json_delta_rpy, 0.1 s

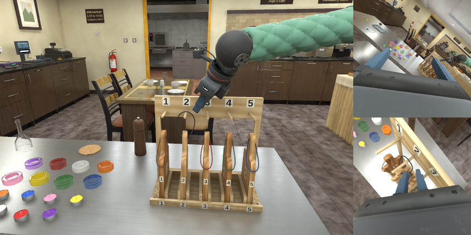R 516 -617 310, 38 -42 -82, -46 -86 23, 20. L 850 53 402, 31 -95 -7, -86 -31 39, 110. Camera 516 48 509, 10 -94 -34, -99 -10 -1

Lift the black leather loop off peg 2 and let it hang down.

{"right": {"position": {"x": 3.2, "y": -3.7, "z": -6.4}}}
